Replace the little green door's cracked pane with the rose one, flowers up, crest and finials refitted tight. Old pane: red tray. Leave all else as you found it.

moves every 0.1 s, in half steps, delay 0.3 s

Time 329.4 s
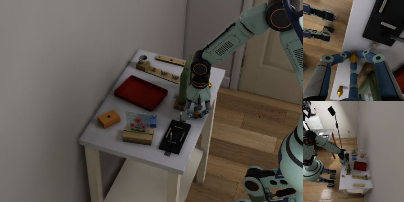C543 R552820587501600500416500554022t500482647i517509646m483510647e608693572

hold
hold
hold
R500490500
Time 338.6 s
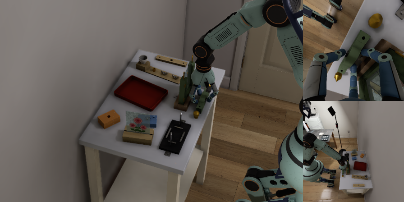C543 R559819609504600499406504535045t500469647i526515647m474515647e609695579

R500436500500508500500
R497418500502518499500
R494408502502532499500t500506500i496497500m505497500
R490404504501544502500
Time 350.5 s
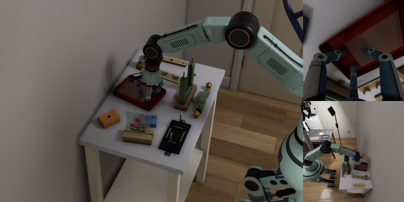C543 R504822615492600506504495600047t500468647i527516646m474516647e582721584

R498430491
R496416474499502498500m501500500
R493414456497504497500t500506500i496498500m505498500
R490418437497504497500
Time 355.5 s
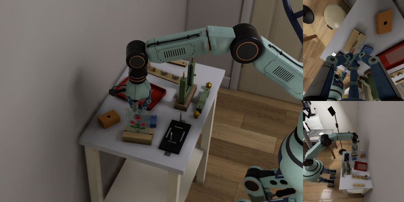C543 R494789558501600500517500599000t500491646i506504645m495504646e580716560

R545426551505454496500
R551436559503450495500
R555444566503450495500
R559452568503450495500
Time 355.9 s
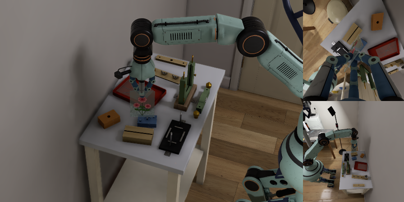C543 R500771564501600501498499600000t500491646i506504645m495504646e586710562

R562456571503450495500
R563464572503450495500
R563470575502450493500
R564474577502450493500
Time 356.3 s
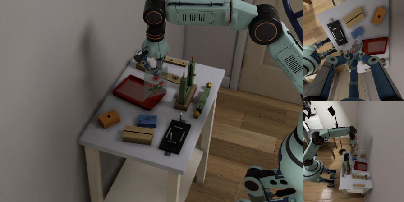C543 R512758578503600505461497592000t500491646i506504645m495504646e596701566

R566482575502450493500
R564492574502452493500
R562500571502452493500
R549512556502460493500
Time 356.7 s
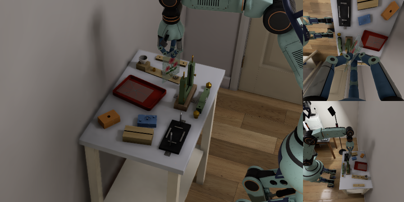C543 R526751595505600507429498571000t500491646i506504645m495504646e607694570

R531520539502472493500
R514522519502484496500
R505520506
R503510500500498500500
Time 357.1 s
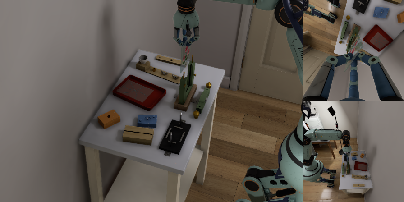C543 R539751609506599510410502543000t500491646i506504645m495504646e616690572

R500502500
hold
hold
R500504500502502499500
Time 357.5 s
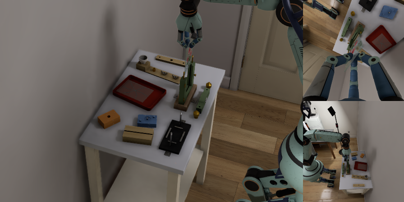C543 R541755612507599511407503536000t500491646i506504645m495504646e617689572

R499508498
R499510498
R500510500
R500510500
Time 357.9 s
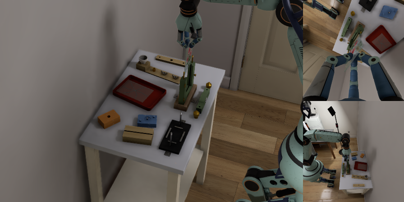C543 R541756612508599511407503536000t500491646i506504645m495504646e617689572

R500508500
R499506498
R497504497
R496502495
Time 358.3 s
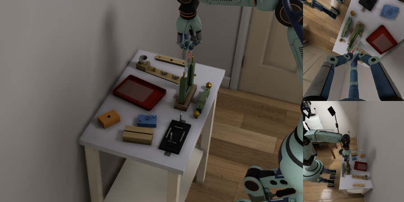C543 R541758612508599511407503537000t500491646i506504645m495504646e616690572

R496502495
R500502494
R505502496
R503502497
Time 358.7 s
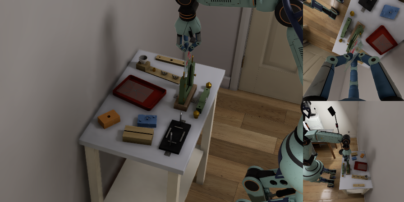C543 R540759611508599511407503537000t500491646i506504645m495504646e616690572

R500506503497500500500
R500510506496500501500
R502512509494500502500
R505512512491500502500
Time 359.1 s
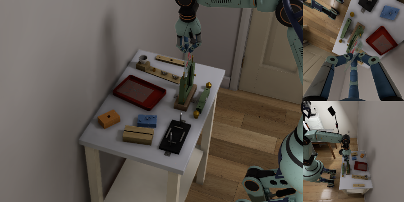C543 R541760611508599512407503537000t500491646i506504645m495504645e616689572

R505512514490500504500
R505514514488500505500
R506512513490500504500
R505506509494500502500
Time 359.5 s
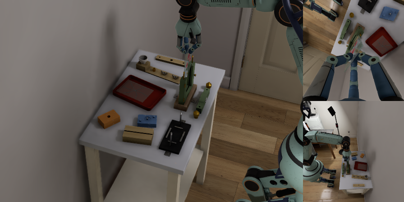C543 R541762612507600507407504536000t500491646i506504645m495504645e616690573

hold
hold
hold
R500512500
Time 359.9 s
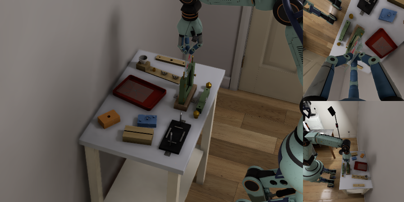C543 R542765615504600500407504536000t500491646i506504645m495504645e616690575

R500526500
R500540500
R500550500
R500556500
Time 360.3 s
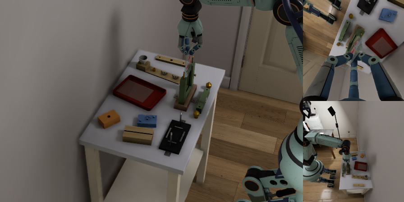C543 R542767615504600500407504536000t500491646i506504645m495504645e616690575

R500556500
R500552500
R500548500
R500532500
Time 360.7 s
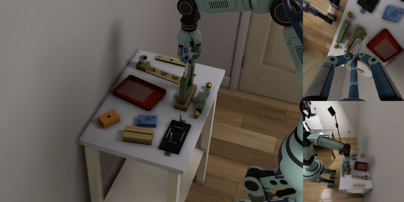C543 R542778615504600500407504536000t500491646i506504645m495504645e614691576

R500518500
hold
R500502500
hold
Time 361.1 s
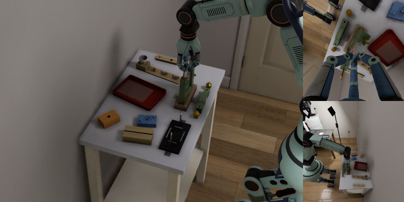C543 R542787615504600500407504536000t500491646i506504645m495504645e612693577

hold
Rt500516491i482489487m518489486
Rt500505497i494496496m506496496
Rt500499500i501500500m499500500
Rt500497500i503501500m498501500
Rt500496500i504502500m496502500
Rt500492499i507504500m491504500
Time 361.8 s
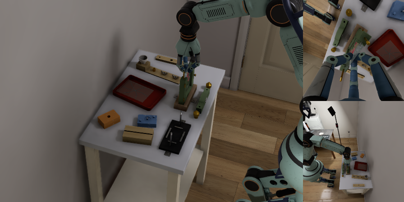C543 R542787615504600500407504536000t500491646i506505645m495505646e611693577

Rt500493500i507503501
Rt500496500m494503501
Ri503501501
Rm498500500
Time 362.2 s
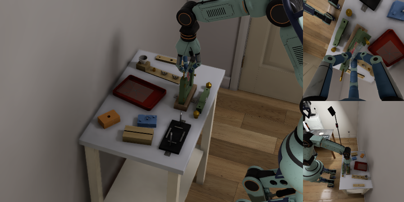C543 R542787615504600500407504536010t500485646i511507645m490507646e611693577

Rm499500500
Rm499500500
hold
R500498500
R500488500
R502476499
R506464498
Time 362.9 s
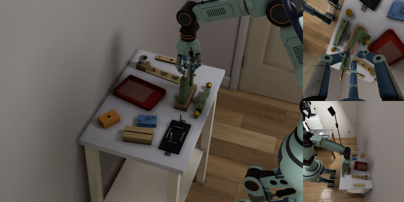C543 R542787615504600500407504536021t500481646i516509646m484509646e611693577

R510458496
R522476492
R536508487498500501500t500494500i506504500m494503500
R547542483500500503500t500489500i511506500m490506500
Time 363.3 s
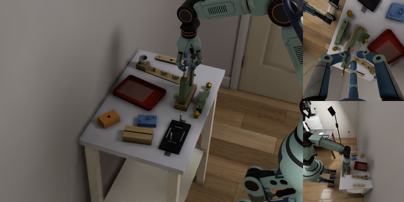C543 R543783615504600500407504536021t500481646i516509646m484509646e613692577

R548568482t500490500
R544586483501498502500
R538596486
R527590492500500503500
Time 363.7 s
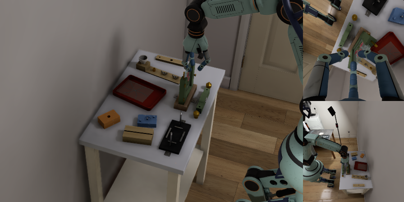C543 R550784612503600500407503536032t500475646i521512646m479512646e619689574

R516578497m499500500
R509558498
R503536497
R500516500
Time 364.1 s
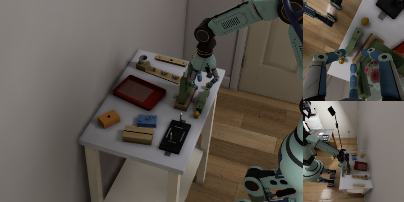C543 R558803609501600500406501535045t500469646i527515646m474515646e618689574

R500504500
hold
hold
R500504500
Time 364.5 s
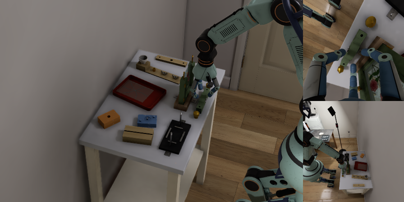C543 R559812609501600500407501536045t500469646i527515646m473515647e615691577

R500510500500498500500
R500522500
R500530497
R502526499
R500520500
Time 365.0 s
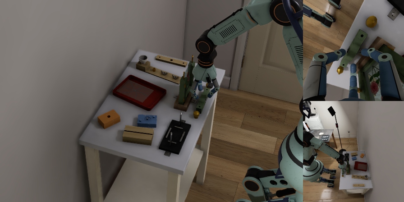C543 R559814609501600500406501535045t500469646i527515646m473515647e614692577

hold
hold
R500500500t500506500i495498500m505497500
Rt500501500i498499500m502499500
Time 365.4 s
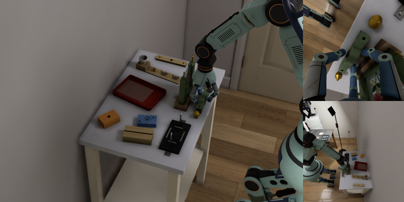C543 R559819608501600500406501535045t500469646i527515646m473515647e611694578

Rt500505499i494497498m507496498
Rt500505500i496498500m504498500
Rt500504500
Rt500504501i498499501m503499501
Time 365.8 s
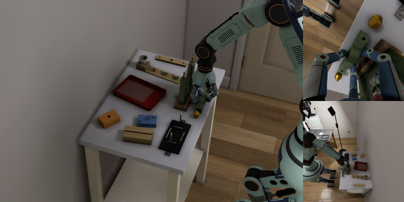C543 R559819608501600500406501535039t500472646i524514646m476514647e611694578

Rt500498500i497498500m503498500
Rt500502499i497498499m503498499
Rt500506497i494496497m506496497
Rt500510496i491494495m509494495
hold
Rt500509497i495495498m506494497
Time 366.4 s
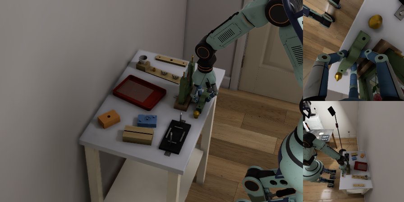C543 R559819608501600500406501535030t500475647i519512646m481511647e611694578

Ri498495499m503494498
Ri496495498m504495498
hold
R500498500
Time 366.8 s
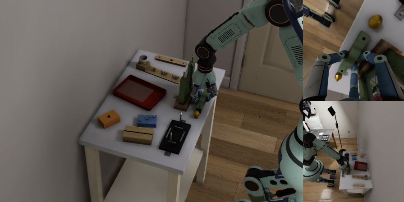C543 R559819608501600500406501535022t500477646i514510644m486510644e611694578

R500490500
R500478500
R498456501
R498436501
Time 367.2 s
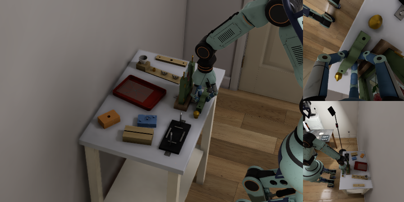C543 R559819608501600500406501535022t500477646i514511644m487511644e611694578

R494418502
R490408504499500498500
R481404506
R475406508499500496500
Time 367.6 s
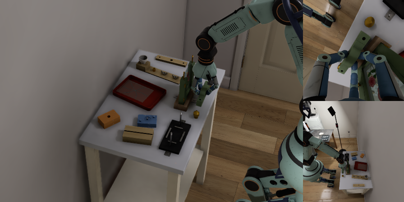C543 R559808609501600500406501535022t500477646i514511644m487511644e616690576

R468408512
R462414514499502496500
R456422517
R453436517497500497500
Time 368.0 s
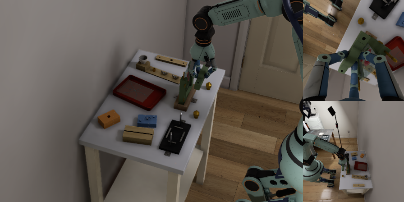C543 R554787610502600500406502535022t500477646i513511644m487511644e622687573

R458456516
R466478513499500498500
R482500507
R491512502
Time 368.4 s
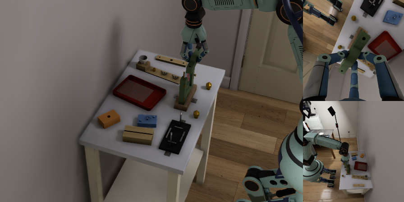C543 R545771614505600498407505535022t500477646i513511644m487511644e618689574

hold
R500504500
hold
hold
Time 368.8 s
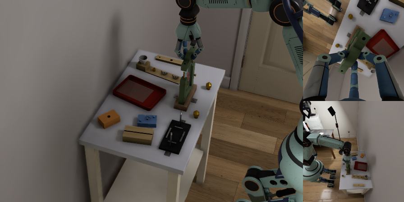C543 R541771615505600498407506535022t500477646i513511644m487511644e614692576

R500504500502500499500
R500508500
R499510498502500499500
R500510497
R502510499
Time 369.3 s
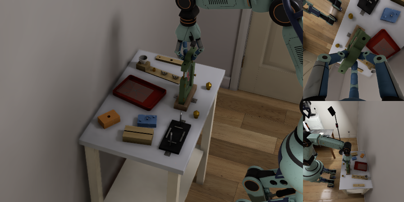C543 R541771615506600499407506535022t500477646i513511644m487511644e613692576

R500510500
R500510500
R500510500
R500510500
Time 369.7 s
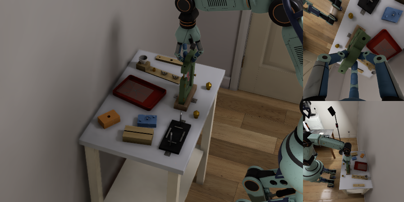C543 R541774615506600499407506535022t500477646i513511644m487511644e613692576

R500508500
R500504500i497494498m503494498
hold
hold
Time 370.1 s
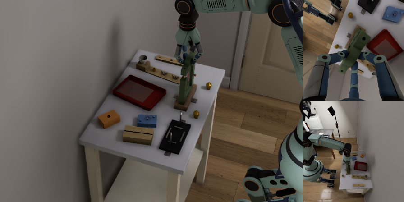C543 R541776615506600499407506535022t500477646i513511644m487511644e613692577

R500508500
R500518500
R500522500
R500524500
R500518500
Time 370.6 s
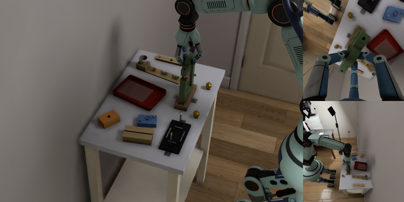C543 R541777615506600499407506535022t500477646i513510644m487510644e612692577

R500512500
hold
hold
R500502500t500507497i498496498m502495498
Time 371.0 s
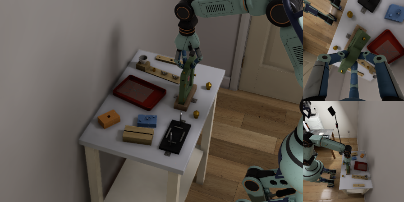C543 R541782615506600499407506535022t500477646i513510644m487510644e611693577

Rt500502499i499499499m501498499
Rt500499500i501501500m499501500
Rt500497500i503502500m497502500
Rt500495500i505502500m495502500
Rt500492500i511504502m488504502
Rt500496500
Ri507502502
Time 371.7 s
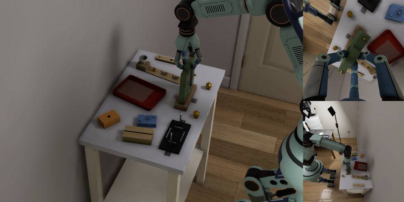C543 R541782615506600499407506535025t500475646i514512644m486512644e611693577

Ri504501501
Rm498500501
hold
hold
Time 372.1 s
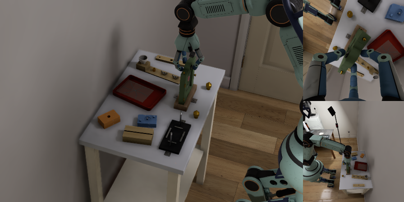C543 R541782615506600499407506535043t500469646i524515646m475515646e611693577

R500488500
R502474499
R502460493
R506454482500502500500
R516462457501506502500
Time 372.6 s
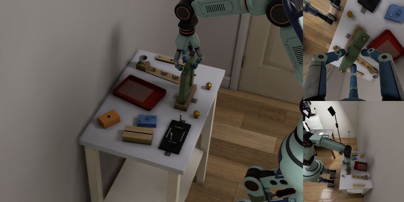C543 R541781615506600499407506535045t500469646i526515646m473515647e611693577

R526484435501508502500t500505500i496498500m505497499
R531514420501508502500
R531544420500510503500t500505500i496498500m504498500
R525570431500510503500t500501499m502499499
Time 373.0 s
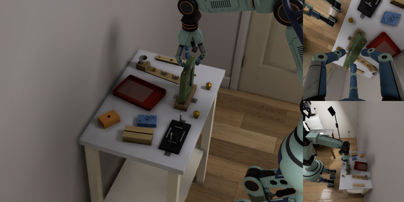C543 R544773608505600500408505538045t500469646i526515646m474515647e616690574

R521588445500510503500t500505499i494496498m507496498
R516600460500510503500t500501500i499499500m502499500
R510604472500510503500t500504499i496497498m505497498
R507600483500510503500t500499501i502501501m497502501
